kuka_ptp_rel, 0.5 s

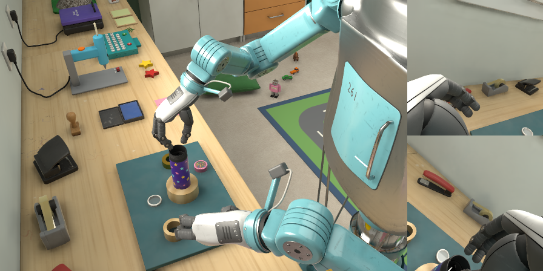R joints 40 32 -36 119 27 -93 39, 492 -167 956, 0 1 -100, 99 13 0, 20, tips 15 29 124, 24 64 125, 6 64 126. L joints 16 28 -18 124 41 -61 58, 467 93 977, 6 -77 -64, -100 -8 0, 60, tips 15 -10 125, 21 -85 126, 4 -85 125. Torso joints 332. Base. Camera 523 552 1536, -11 -77 -62, -98 18 -6

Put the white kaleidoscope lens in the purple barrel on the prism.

R: PTP_REL {A1 1.56, A2 -0.28, A3 0.66, A4 0.61, A5 1.20, A6 -2.11, A7 -0.03}
R: GRIP(21.9)
R: SET_thumb({thumb_x 0.7, thumb_y -1.2, thumb_z 1.0})
R: SET_index({index_x -0.3, index_y 2.7, index_z 1.0})
R: SET_middle({middle_x 0.0, middle_y 0.3, middle_z -1.3})
L: GRIP(60.4)
